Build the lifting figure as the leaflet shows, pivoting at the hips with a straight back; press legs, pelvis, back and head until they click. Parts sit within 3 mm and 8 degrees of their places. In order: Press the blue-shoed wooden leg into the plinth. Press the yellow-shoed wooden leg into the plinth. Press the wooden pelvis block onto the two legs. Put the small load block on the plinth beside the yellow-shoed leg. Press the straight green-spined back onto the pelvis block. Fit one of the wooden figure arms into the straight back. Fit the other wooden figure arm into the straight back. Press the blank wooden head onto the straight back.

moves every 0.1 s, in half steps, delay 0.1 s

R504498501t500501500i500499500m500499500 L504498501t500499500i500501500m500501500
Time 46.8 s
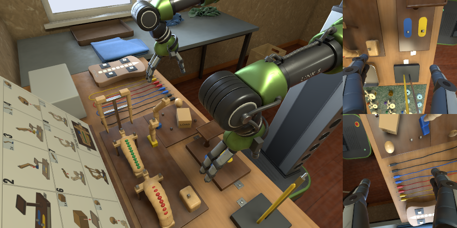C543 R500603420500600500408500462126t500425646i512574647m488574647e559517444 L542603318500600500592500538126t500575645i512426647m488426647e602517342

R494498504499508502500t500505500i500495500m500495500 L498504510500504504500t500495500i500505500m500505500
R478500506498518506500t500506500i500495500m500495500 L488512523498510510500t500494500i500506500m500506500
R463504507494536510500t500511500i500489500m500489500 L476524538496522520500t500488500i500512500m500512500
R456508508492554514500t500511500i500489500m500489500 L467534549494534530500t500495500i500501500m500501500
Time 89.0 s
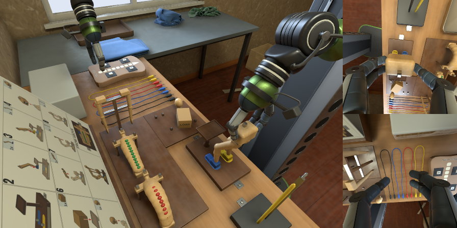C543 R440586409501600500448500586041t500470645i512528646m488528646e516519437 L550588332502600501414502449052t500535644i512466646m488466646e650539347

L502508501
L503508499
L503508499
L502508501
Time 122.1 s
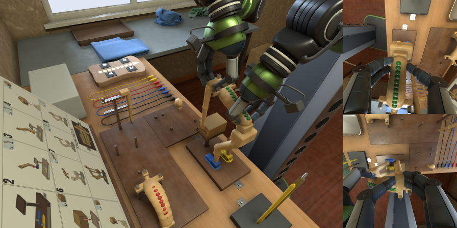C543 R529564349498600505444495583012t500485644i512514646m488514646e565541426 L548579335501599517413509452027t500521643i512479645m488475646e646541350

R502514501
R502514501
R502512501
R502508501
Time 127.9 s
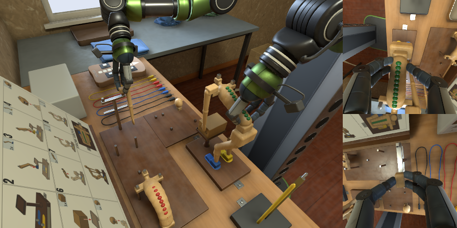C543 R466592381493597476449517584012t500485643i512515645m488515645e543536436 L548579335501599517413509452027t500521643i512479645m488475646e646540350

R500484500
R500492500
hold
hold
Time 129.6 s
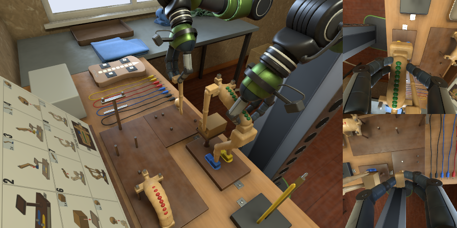C543 R515578378493599486449508586012t500485643i512515645m488515645e580544448 L548579335501599517413509452027t500521643i512479645m488475646e646541350

R646452476501498498500
R647456479502498496500
R635454467501498498500
R613450452499500502500
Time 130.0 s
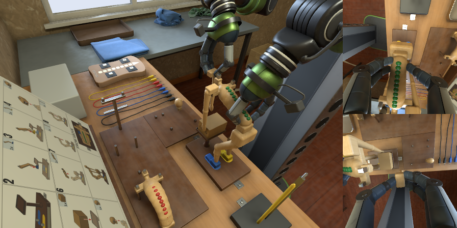C543 R541570373493599488449507586012t500485643i512515645m488515645e588543458 L548579335501599517413509452027t500521643i512479645m488475646e646541350

R567452437500500506500
R523460429498502510500
R492478436498502510500
R482494449499502508500
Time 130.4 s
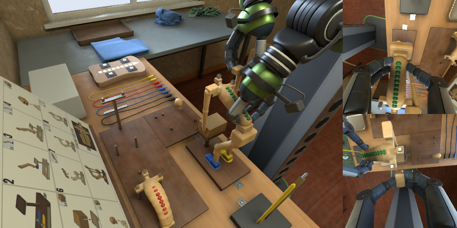C543 R548563362488598487449505586012t500485643i512515645m488515645e583543455 L548579335501599517413509452027t500521643i512479645m488475646e646541350

R486502470
hold
hold
hold
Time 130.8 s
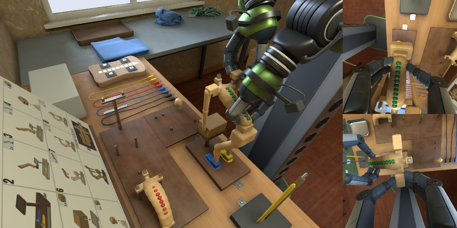C543 R546563359486598487450504586012t500485643i512515645m488515645e581544451 L548579335501599517413509452027t500521643i512479645m488475646e646541350

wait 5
R500500500499500502500
R500502500501500503500
R500504500503500503500t500523489i500478490m500478490
R502508501
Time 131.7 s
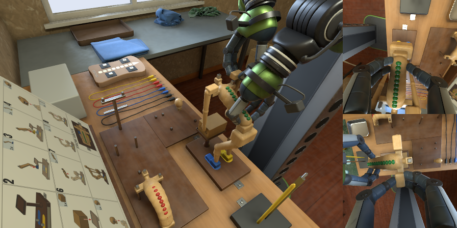C543 R546564359485598488449503586012t500485643i512515645m488515645e581544452 L548579335501599517413509452027t500521643i512479645m488475646e646541350

R502510501
R502512501
R500512500
R499512502
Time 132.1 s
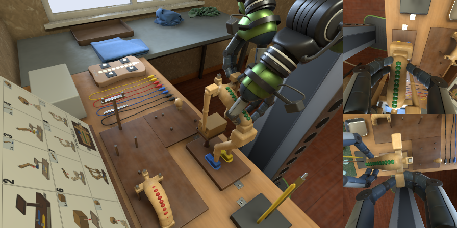C543 R546565359484598488450502586012t500485643i512515645m488515645e581544452 L548579335501599517413509452027t500521643i512479645m488475646e646541350

R500500500
hold
hold
hold
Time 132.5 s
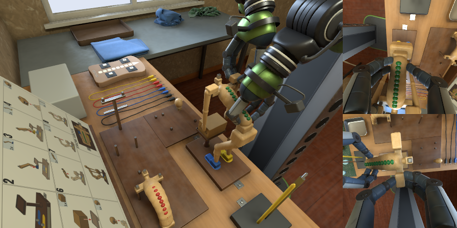C543 R546566359484598489450502586012t500485643i512515645m488515645e581544452 L548579335501599517413509452027t500521643i512479645m488475646e646541350

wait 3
R500494500
R500490500
R500488500
R502490501
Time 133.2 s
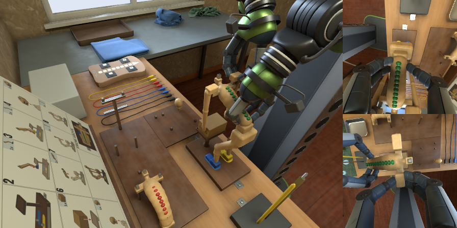C543 R546564359484598488449502586012t500485643i512515645m488515645e581544452 L548579335501599517413509452027t500521643i512479645m488475646e646541350

R502492501
hold
hold
hold
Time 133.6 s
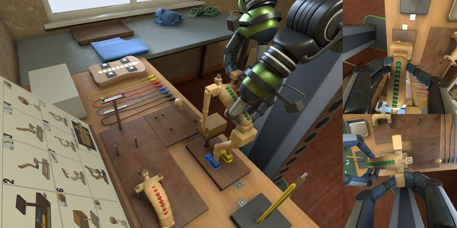C543 R546563359484598488449502586012t500485643i512515645m488515645e581544451 L548579335501599517413509452027t500521643i512479645m488475646e646541350

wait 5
R499502502
R501506503
R501510503
R502512501
R500514500
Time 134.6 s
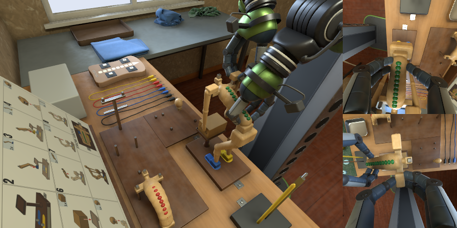C543 R546565359484598488450502586012t500485643i512515645m488515645e581544452 L548579335501599517413509452027t500521643i512479645m488475646e646541350

R500514500
R500512500
R500512500
hold
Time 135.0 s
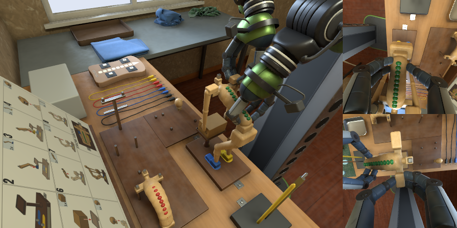C543 R546567359484598488449502586012t500485643i512515645m488515645e581544453 L548579335501599517413509452027t500521643i512479645m488475646e646541350

R500506500t500522490m500477489
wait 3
R500498500t500512496i500489496m500488496
Rt500501500i500499500m500499500
R500498500t500499500i500501500m500501500
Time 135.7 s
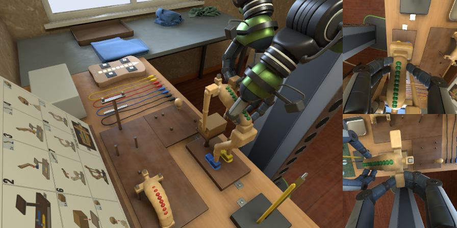C543 R546568359484598488449502586013t500485643i512515645m488515645e582544453 L548579335501599517413509452027t500521643i512479645m488475646e646541350

R502494501t500498500i500503500m500503500
R503478503t500497499i500503499m500503499
R502460512499498497500t500501499i500499499m500499499
R486452533495496491500t500492500i500508500m500508500
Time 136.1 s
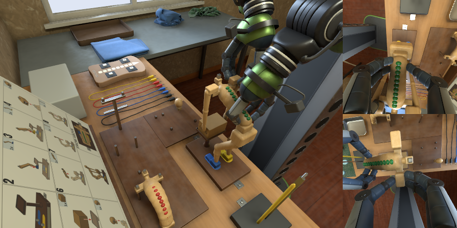C543 R546566359484598488449502586019t500482644i512518646m488518646e581544453 L548579335501599517413509452027t500521643i512479645m488475646e646541350

R467460558493494486500t500494502i500506501m500507501
R446496584492494482500t500488502i500512501m500512501
R433536598497496481500t500494502i500505501m500506501
R430576601500498485500t500491500i500509500m500509500
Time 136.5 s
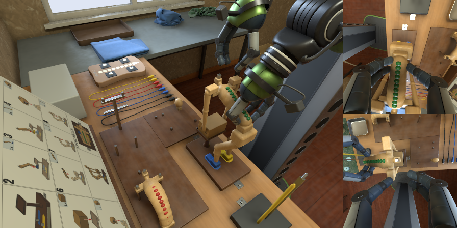C543 R540561370493598484447510584036t500473645i512526646m488527646e585543454 L548579335501599517413509452027t500521643i512479645m488475646e646541350

R432598595503498488500t500496500i500504500m500504500
R438614587505498489500t500493500i500507500m500507500
R441622580504498491500t500496500i500504500m500503500
R444628577504500491500t500494500i500506500m500506500
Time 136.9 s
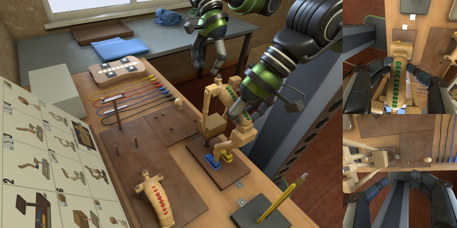C543 R528578386502599485447514584050t500466645i512533646m488533646e590543453 L548579335501599517413509452027t500521643i512479645m488475646e646541350

R447630576503500493500m500504500
R450626574503502493500
R451620571502502494500
R457606562502502496500
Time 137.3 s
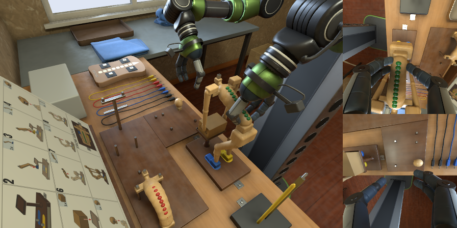C543 R519600399507599485448516584059t500461645i512538646m488538646e586543449 L548579335501599517413509452027t500521643i512479645m488475646e646541350

R467590549502500496500
R480570533501500498500 Lt500477491i500518494m500526489
R489554521501500498500
R495532511
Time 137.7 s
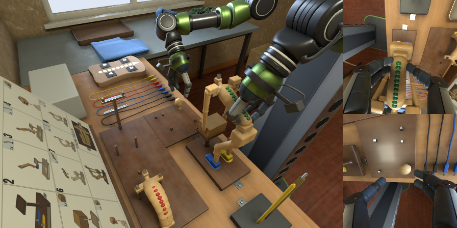C543 R513616407510598485449518584059t500461645i512538646m488538646e580544447 L548579335501599517413509452027t500521643i512479645m488475646e646541350

R498516504
hold
hold
hold
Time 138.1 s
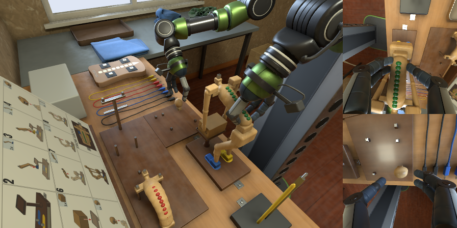C543 R513619408510598485449518584059t500461645i512538646m488538646e580544447 L548579335501599517413509452027t500521643i512479645m488475646e646541350

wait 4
R501512498
R502524496499502502500
R504532495
R504532495t500504500i500496500m500496500
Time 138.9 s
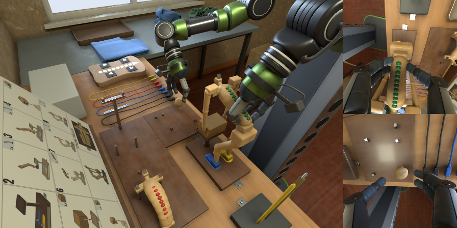C543 R513621407509598485449517584059t500461645i512538646m488538646e579544447 L548579335501599517413509452027t500521643i512479645m488475646e646541350

R504528495t500507499i500494499m500494499
R503522497t500503500i500497500m500497500
R503514497t500505500i500495500m500495500
R503508499t500508501i500492501m500492501
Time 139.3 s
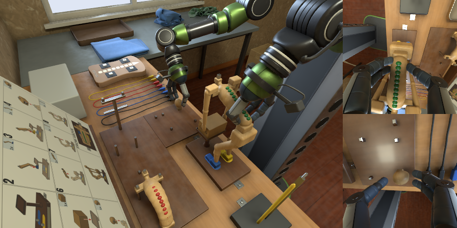C543 R513626407509598485450517585050t500466645i512534646m488534646e578544447 L548579335501599517413509452027t500521643i512479645m488475646e646541350

Rt500503500i500497500m500497500
R500502500t500512497i500491498m500491498
R500502500t500505500i500494500m500494500
Rt500506501i500493501m500493501
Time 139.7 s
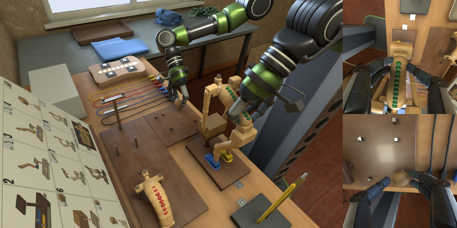C543 R513627406509598485450517585033t500475644i512526646m488526646e578544447 L548579335501599517413509452027t500521643i512479645m488475646e646541350

Rt500508498i500494499m500493499
R502498501t500517493i500488496m500488496
R502494501t500519492i500487495m500487495
R500490500t500520492i500484495m500482494
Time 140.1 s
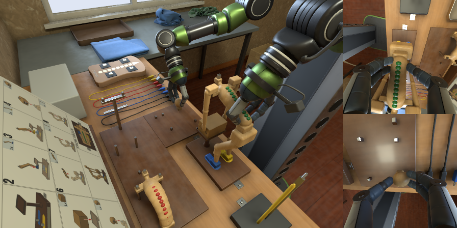C543 R513627406509598485450517585025t500479644i512522646m488523646e578544447 L548579335501599517413509452027t500521643i512479645m488475646e646541350

R500482500t500520492
R502478501i500483495m500481494
R502476501t500521491i500483494m500481493
R502478501
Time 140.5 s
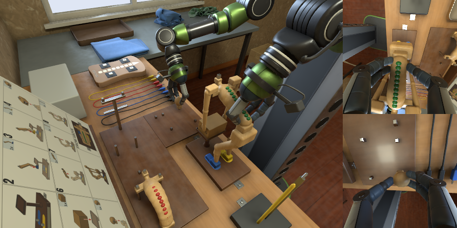C543 R513624407509598485450517585024t500480644i512521646m488522646e579544447 L548579335501599517413509452027t500521643i512479645m488475646e646541350

R500484500t500522491i500482494m500480493
hold
R501496498t500523490i500482493m500479492
Ri500481493
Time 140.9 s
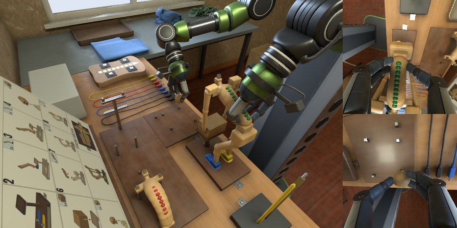C543 R513622407509598485450517585024t500480644i512521646m488522646e580544447 L548579335501599517413509452027t500521643i512479645m488475646e646541350

Rt500524490m500478492
hold
Rt500525488i500480492
Ri500479492m500477491
R500500500t500526488
Rm500476491
hold
R500500500
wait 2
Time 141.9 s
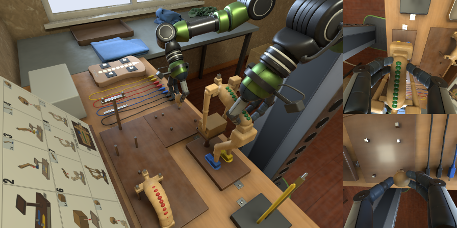C543 R513622406509598485450517585024t500480644i512521646m488522646e580544447 L548579335501599517413509452027t500521643i512479645m488475646e646541350

R502482496
R504464491
R509444478502500501500
R514430467
R520410452503498499500
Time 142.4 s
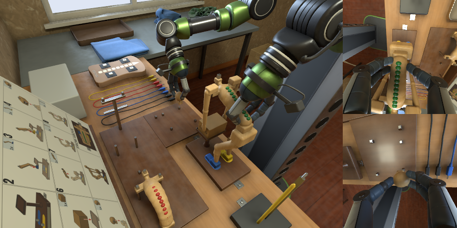C543 R513617405509599485450517585024t500480644i512521646m488522646e581544447 L548579335501599517413509452027t500521643i512479645m488475646e646541350

R524392441503498499500
R528380432
R532374427502500501500
R534374423
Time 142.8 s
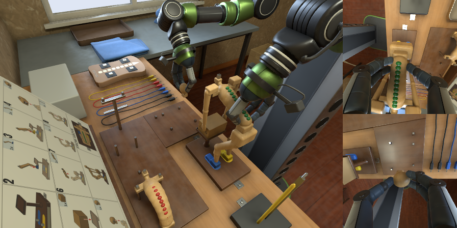C543 R518596394508599487449515585024t500480644i512521646m488522646e584544449 L548579335501599517413509452027t500521643i512479645m488475646e646541350

R535372421
R534372423500500500500
R533372425
R536378424500500500500
